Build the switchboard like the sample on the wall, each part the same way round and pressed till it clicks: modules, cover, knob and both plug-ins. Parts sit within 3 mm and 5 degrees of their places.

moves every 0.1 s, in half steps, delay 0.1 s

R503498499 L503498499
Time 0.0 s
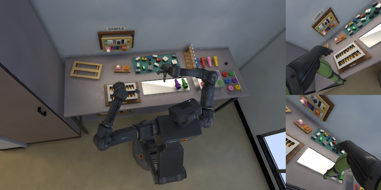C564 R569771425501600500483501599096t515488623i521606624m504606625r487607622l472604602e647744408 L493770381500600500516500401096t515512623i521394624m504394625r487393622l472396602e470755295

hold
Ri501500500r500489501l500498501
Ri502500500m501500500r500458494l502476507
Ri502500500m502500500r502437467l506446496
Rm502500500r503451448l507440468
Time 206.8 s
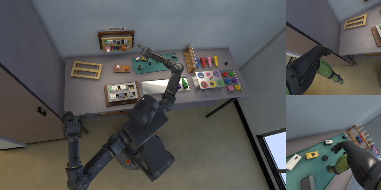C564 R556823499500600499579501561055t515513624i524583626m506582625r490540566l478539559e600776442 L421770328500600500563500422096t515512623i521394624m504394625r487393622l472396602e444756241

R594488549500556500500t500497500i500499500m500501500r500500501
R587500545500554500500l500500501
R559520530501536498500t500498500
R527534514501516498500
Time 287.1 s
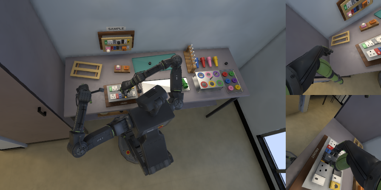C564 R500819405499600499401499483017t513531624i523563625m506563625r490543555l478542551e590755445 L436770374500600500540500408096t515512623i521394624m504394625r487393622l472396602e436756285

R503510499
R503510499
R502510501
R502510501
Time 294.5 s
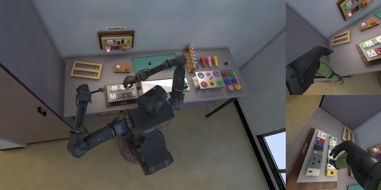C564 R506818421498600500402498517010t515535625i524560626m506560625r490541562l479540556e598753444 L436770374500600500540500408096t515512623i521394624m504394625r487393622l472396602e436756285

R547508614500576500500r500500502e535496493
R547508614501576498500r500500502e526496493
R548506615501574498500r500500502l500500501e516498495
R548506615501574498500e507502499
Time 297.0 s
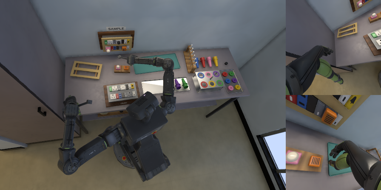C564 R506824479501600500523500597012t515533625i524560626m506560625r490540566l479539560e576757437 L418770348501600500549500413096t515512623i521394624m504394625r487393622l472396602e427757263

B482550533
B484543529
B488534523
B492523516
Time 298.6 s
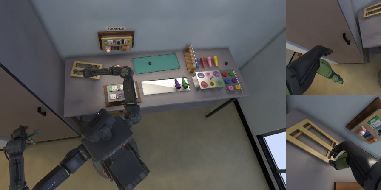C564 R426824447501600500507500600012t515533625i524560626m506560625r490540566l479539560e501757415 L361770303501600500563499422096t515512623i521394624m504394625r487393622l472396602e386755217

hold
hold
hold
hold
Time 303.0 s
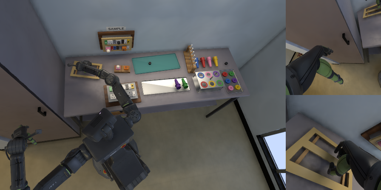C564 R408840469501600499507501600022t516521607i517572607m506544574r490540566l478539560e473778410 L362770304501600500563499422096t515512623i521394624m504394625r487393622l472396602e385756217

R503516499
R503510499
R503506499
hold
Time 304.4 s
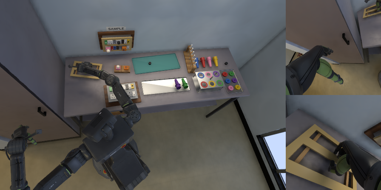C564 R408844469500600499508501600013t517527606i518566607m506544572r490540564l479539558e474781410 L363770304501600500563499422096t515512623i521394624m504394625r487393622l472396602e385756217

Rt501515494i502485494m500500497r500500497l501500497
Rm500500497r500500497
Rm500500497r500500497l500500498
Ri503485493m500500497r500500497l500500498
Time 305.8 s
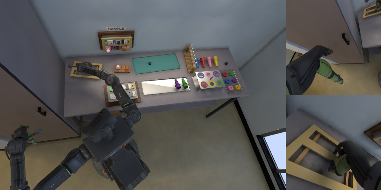C564 R408842469501600499507501600013t517527607i518566608m506545563r490542557l478541551e474780410 L363770304501600500563499422096t515512623i521394624m504394625r487393622l472396602e386756217

R533420479500464500500
R554436470500446500500
R565458462500430500500
R570474457500422500500
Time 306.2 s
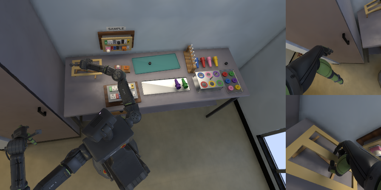C564 R412828466501600499489501599013t517527607i518566608m506545563r490543556l478542551e490767415 L362770303501600500563499422096t515512623i521394624m504394625r487393622l472396602e386756217

R568480456500422500500e628496514
R568482456500422500500e619504505
R569482455498422499500
R569484455498422499500
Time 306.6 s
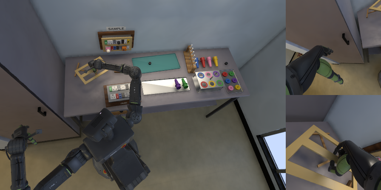C564 R427823457501600500438500578013t517527607i518566608m506545563r490543556l478542551e518765419 L363770304501600500563499422096t515512623i521394624m504394625r487393622l472396602e386756217

R570490457500422500500
R569492459500422500500
R569494459498422499500
R568494456498422499500e543524491
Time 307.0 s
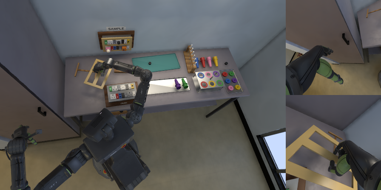C564 R441820447501600501405500531013t517527607i518566608m506545563r490543556l478542551e537772418 L363770303501600500563500422096t515512623i521394624m504394625r487393622l472396602e385756217

R566496455498422499500e534518491
R566494455498422499500e527516491
R568496456498422499500e519514494
R567494458498422499500
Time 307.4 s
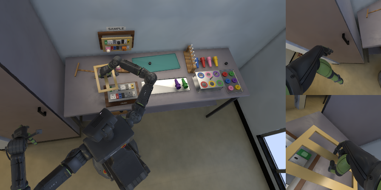C564 R457819437500600501405500468013t517527607i518566608m506545563r490543556l478542551e546777416 L363770303500600500563500422096t515512623i521394624m504394625r487393622l472396602e386756217

R567494458499422497500
R568494456499422497500
R566494455497422496500
R566496455497422496500e500498500
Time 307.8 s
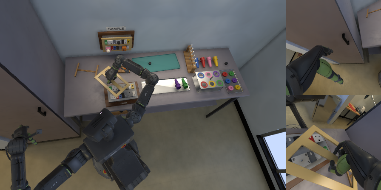C564 R472818428499600502438501422013t517527607i518566608m506545563r490543556l478542551e549779415 L363770304500600500563500422096t515512623i521394624m504394625r487393622l472396602e386756217

R566496455499422497500e506496497
R566498455498422499500e509500496
R564506459499426497500e512504495
R547526470499446497500
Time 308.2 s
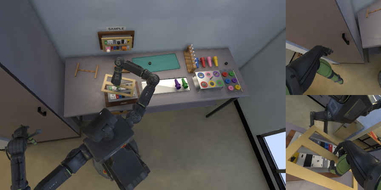C564 R484817419499600501484501401013t517527607i518566608m506545563r490543556l478542551e551779414 L363770303500600500563500422096t515512623i521394624m504394625r487393622l472396602e386756217

R527542483497466496500
R513532493497484496500
hold
R500500500500500500500
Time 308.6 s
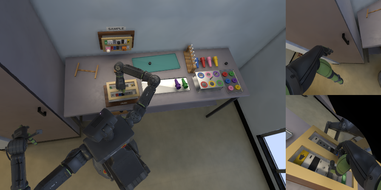C564 R493824413500600500520500402013t517527607i518566608m506545563r490543556l478542551e552781413 L363770303500600500563500422096t515512623i521394624m504394625r487393622l472396602e385756217

R500498500
Rt502516492
hold
hold
hold
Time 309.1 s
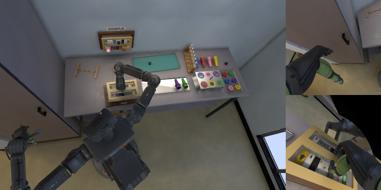C564 R493824413500600500520500402013t517527607i518566608m506545563r490543556l478542551e552781413 L363770303500600500563500422096t515512623i521394624m504394625r487393622l472396602e385756217

hold
R497498501
hold
hold
hold
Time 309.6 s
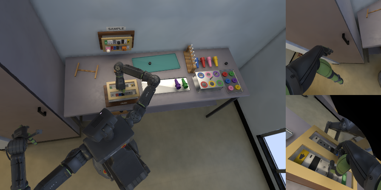C564 R493824413500600500520500402013t518528607i518566608m506545563r490543556l478542551e552781413 L363770303500600500563500422096t515512623i521394624m504394625r487393622l472396602e385756217

R495510497499500497500
R489520494498500495500
R490520497
R496516500
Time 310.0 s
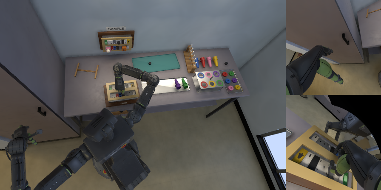C564 R491827413502600500520499402013t518528607i518566608m506545563r490543556l478542551e551781414 L363770303500600500563500422096t515512623i521394624m504394625r487393622l472396602e385756217

R500510500
R503506499
hold
R500500500
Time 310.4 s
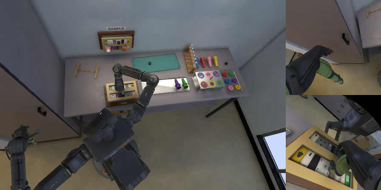C564 R491829413502600499520499402013t518528607i518566608m506545563r490543556l478542551e550782415 L363770303500600500563500422096t515512623i521394624m504394625r487393622l472396602e385756217

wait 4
R501502498501498498500
R501504498
R500508500
R502510501
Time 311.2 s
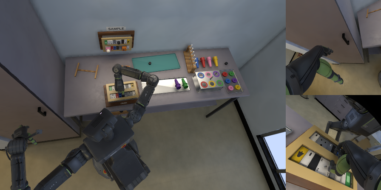C564 R491830413503600500520499402013t518528607i518566608m506545563r490543556l478542551e550782415 L363770303500600500563500422096t515512623i521394624m504394625r487393622l472396602e385756217

R502510501
R500508500
R500508500
R500498500
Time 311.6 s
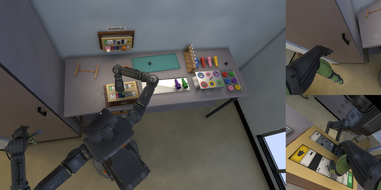C564 R491832413503600500520499402013t518527607i518566608m506545563r490543556l478542551e550783415 L363770303500600500563500422096t515512623i521394624m504394625r487393622l472396602e385756217

hold
hold
hold
hold
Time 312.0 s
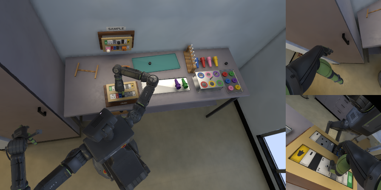C564 R491832413503600500520499402013t518527607i518566608m506545563r490543556l478542551e550783415 L363770303500600500563500422096t515512623i521394624m504394625r487393622l472396602e385756217

hold
Rt501510496i501491496
Rt500502499i500498499
Rt500498500i500502500
Rt500496501i500504500
Rt500496500i500504500m500500501
Rm500499503r500499502l500499501
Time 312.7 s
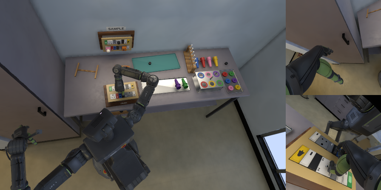C564 R491832413503600500520499402017t518525607i518568608m506545563r490543556l478542551e550783415 L363770303500600500563500422096t515512623i521394624m504394625r487393622l472396602e385756217

Rm500499504r500498502
Rt499500500i499500500m500499506r500499504l501498505
Rm500500506r500499503l500499503
Rm500500504l500500503
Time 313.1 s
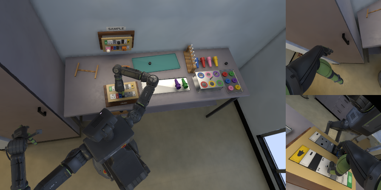C564 R491832413503600500520499402018t518523607i518570608m506544567r490541559l478540553e550783415 L363770303500600500563500422096t515512623i521394624m504394625r487393622l472396602e385756217

R500492500500504500500r500500502l500500502
R500474500500510500500r500500502
R500464500500524500500m500500501r500500502l501499502
R500476500500548500500m500500502r500499503l501499502
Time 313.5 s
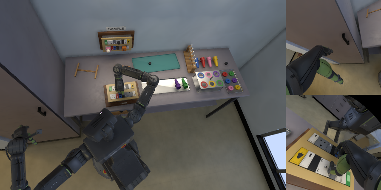C564 R491828413503600500515499401018t517524607i517570608m506544571r490541562l478540557e551783414 L363770303500600500563500422096t515512623i521394624m504394625r487393622l472396602e385756217

R502492501500566500500m500500503r500500502
R502498501500574500500r500500502l500500502
R502498501499574502500r500500502
R502498501501574503500
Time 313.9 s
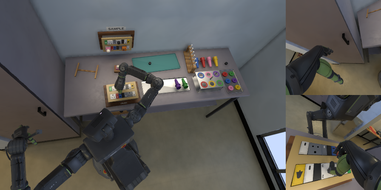C564 R491826413503600498466500406018t517524607i517570608m506543574r490540565l478539559e559784410 L363770303500600500563500422096t515512623i521394624m504394625r487393622l472396602e385756217

R500500500502574501500
R500500500500574500500
R500498500499572502500
R502500501500572500500
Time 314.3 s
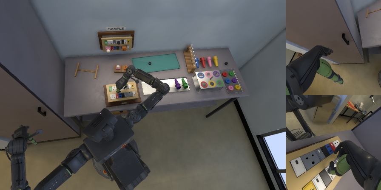C564 R491826413502600497422500438018t517524607i517570608m506543574r490540566l478539560e571787400 L363770303500600500563500422096t515512623i521394624m504394625r487393622l472396602e385756217

R500504500500566500500
R500514500500550500500
R499518502500532500500
hold
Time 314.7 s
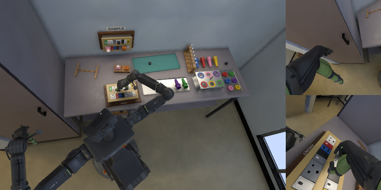C564 R492829413501600497403500476018t517524607i517570608m506543574r490540566l478539560e579789391 L363770303500600500563500422096t515512623i521394624m504394625r487393622l472396602e385756217

R499502502500504500500
hold
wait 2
R500500500
R499504502502500501500e501508498
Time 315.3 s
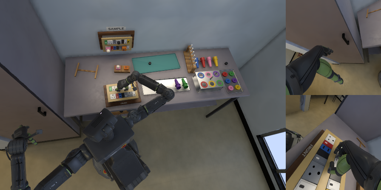C564 R491829413501600497402500480018t517524607i517570608m506543574r490540566l478539560e580789390 L363770303500600500563500422096t515512623i521394624m504394625r487393622l472396602e385756217

R500510504504500502500
R502510505504500502500
R500508504
R498510504502500501500
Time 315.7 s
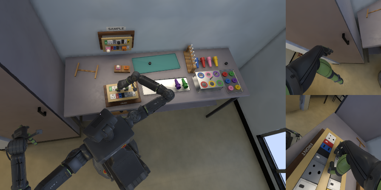C564 R492831413500600499402500480018t517524607i517570608m506543574r490540566l478539560e581790389 L363770303500600500563500422096t515512623i521394624m504394625r487393622l472396602e386756217

R498512504
R499512502
R502516501
R502520501
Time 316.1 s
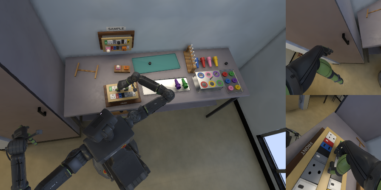C564 R492832414499600500402499480018t517523606i517570607m506543574r490540566l478539560e581790389 L363770303500600500563500422096t515512623i521394624m504394625r487393622l472396602e386756217

R499524502
R499528502
R502532501
R502536501t500502501i500499501r500500499l501500499
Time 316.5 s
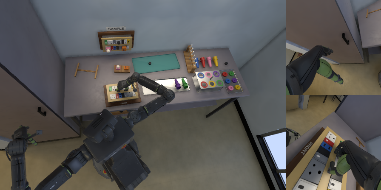C564 R492833414499600501402499480018t517524605i517570606m506543574r490540566l478539560e581790389 L363770303500600500563500422096t515512623i521394624m504394625r487393622l472396602e386756217

R499540502t501505500i501496500m500500497r500500497l501500497
R500502504498500499500t501508499i501492499
R501500503t501510500i501490499m500500497r500500497l501500497
Rt501508499m500500497r500500497
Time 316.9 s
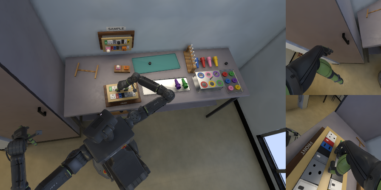C564 R492833414500600501402500480013t517527604i518567605m506544572r490540564l479539557e581790389 L363770303500600500563500422096t515512623i521394624m504394625r487393622l472396602e386756217

Rm500500497r500500497l500500498
Rm500500497r500500497l500500498
Rm500500497r500500497l500500498
R498496499498498499500t500500501
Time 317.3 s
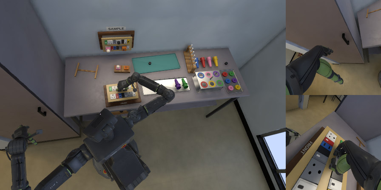C564 R492833414499600500402499480001t518535603i519560604m506544568r490540560l479539555e581790389 L363770303500600500563500422096t515512623i521394624m504394625r487393622l472396602e386756217

R500484500t500497502i499502501m500500501r500500501l501500500
R499468502t500492503i499507503m500500505l500500503
R497454501t499489503i498510504m500500506r499501505
R497448501t499491503m500500506
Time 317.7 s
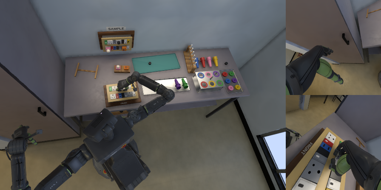C564 R492831414500600500402500480003t518534604i518561604m507543567r491540559l479539554e581790389 L363770303500600500563500422096t515512623i521394624m504394625r487393622l472396602e386756217

R499452502t499495500r500500504l500500502
R499462502i500502500r500500502
R498480499i500501500r500500502l500500502
R498492499
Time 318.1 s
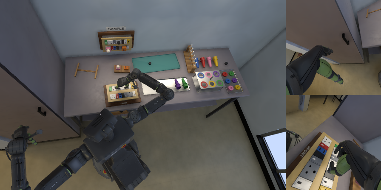C564 R492820414500600500402500480018t517524606i517570608m507543574r490540565l478539558e579789391 L363770303500600500563500422096t515512623i521394624m504394625r487393622l472396602e386756217

Rl501500502
R499500502
hold
hold
R499500502
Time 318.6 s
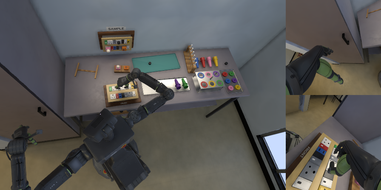C564 R492820414500600500402500480019t517523606i517571608m507543574r490540566l479539560e579789391 L363770303500600500563500422096t515512623i521394624m504394625r487393622l472396602e386756217

hold
R499500502
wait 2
Rt500499502i500501502m500500501
Rt501494509i500508511m499501512
Rt501483517i501521517m498512533
Rt501472515i503529513m499542546
Rt499472507i507524504m501554536
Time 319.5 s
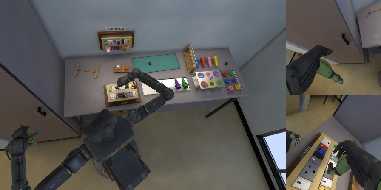C564 R492820414500600500402500480032t517516616i517582620m505545590r490540566l479539560e579789391 L363770303500600500563500422096t515512623i521394624m504394625r487393622l472396602e386756217

Rt498483500m502548515
Rt498492498m501526501
Rm500511499
hold
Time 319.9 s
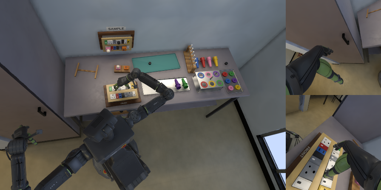C564 R492820414500600500402500480096t516490624i523605625m506600626r490540566l479539560e579789391 L363770303500600500563500422096t515512623i521394624m504394625r487393622l472396602e386756217

Rm500501500
hold
R501500503500502500500t499508502i500495501m500495500
R516500522500512500500t499518502i500488501m500488500
R534500547500524500500i500489500m500488500
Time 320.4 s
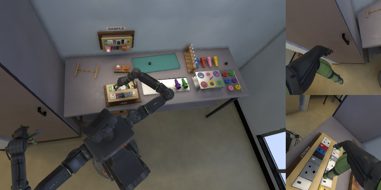C564 R492820414500600500402500480096t515489623i523603625m506605625r490540566l479539560e579789391 L363770303500600500563500422096t515512623i521394624m504394625r487393622l472396602e386756217

R554502573500538500500t500511500i500493499m500488500
R571502593500550500500t500510499i500492499m500488500
R579502604500556500500t500512500i500489500m500488500
R579502604500556500500t500511500i500489500m500488500e506506485
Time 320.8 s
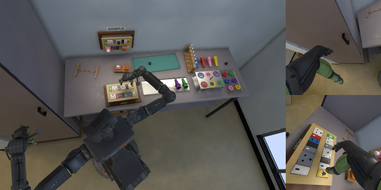C564 R500820426500600500400500501070t515506625i523591626m506591625r490540566l479539560e583790385 L363770303500600500563500422096t515512623i521394624m504394625r487393622l472396602e386756217

R577502603501556498500t500504500i500489500m500490500e504506493
R576504605501556498500t500502500i500495500m500495500e499502502
R576504605501556498500t500498500i500499500m501500500e492498512
R578506606501556498500t501506499i500497499m500497499r500500499l500500499
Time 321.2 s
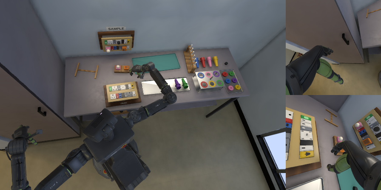C564 R518821448499600500409500542045t515517624i523577626m506576625r490540566l479539560e584790384 L363770303500600500563500422096t515512623i521394624m504394625r487393622l472396602e386756217

R576506605503556499500t500502500i500498500m500498500r500499500l500500499
R574508604503556499500t501509499i500495499m500495499r500500499
R574506604500556500500t500499500i500501500m500501500r500500501l500500501
R574506604500556500500i500501500m500501500
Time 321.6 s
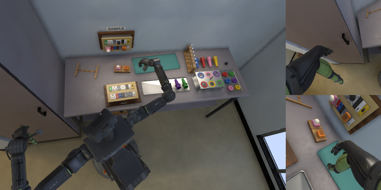C564 R535823471500600500434500576039t515520624i523574625m506574625r490540566l479539559e581789389 L363770303500600500563500422096t515512623i521394624m504394625r487393622l472396602e386756217

R573510603501556498500m500502501
R568516599502552496500
R547532570502538496500
R523546539503520499500
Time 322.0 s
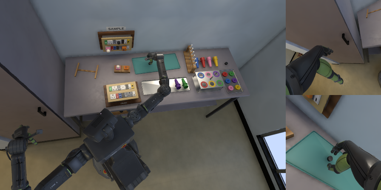C564 R554825496499600499475501597040t515519624i523574625m506575625r490540566l478539560e571788400 L363770303500600500563500422096t515512623i521394624m504394625r487393622l472396602e386756217

R508532515503508499500
hold
R496498500
hold
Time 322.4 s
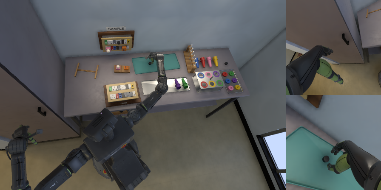C564 R557832501500600500484500599041t515519624i523574625m506575625r490540566l478539560e568789403 L363770304500600500563500422096t515512623i521394624m504394625r487393622l472396602e386756217

hold
hold
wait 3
R497496496
hold
